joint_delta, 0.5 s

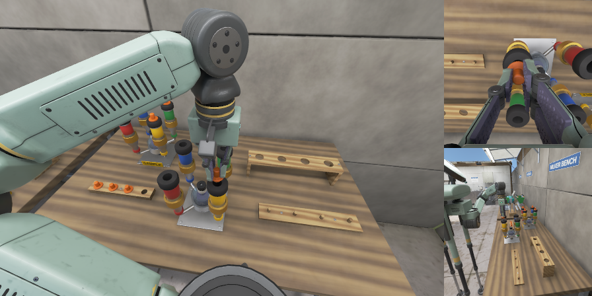R joints -86 111 48 128 47 106 124, 487 58 300, 1 0 -100, 0 100 0, 13. Torso joints 614. Base. Head 8 42. Camera 239 12 591, 74 10 -67, 14 -99 0

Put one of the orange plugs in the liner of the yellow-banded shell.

R501488516516517489497494
